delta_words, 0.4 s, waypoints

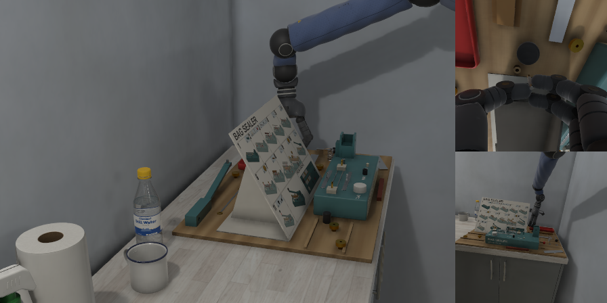R 187 574 1664, 6 97 -24, 97 -11 -22, 0, tips 0 -11 158, 15 10 160, -15 7 159. Base. Camera 657, -1 32 95, 100 3 0

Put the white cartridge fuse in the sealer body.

R right 75 up 58 near 20 tipaway 7 cw 5 tipleft 1t500501500i500498498m500500500 B500500501
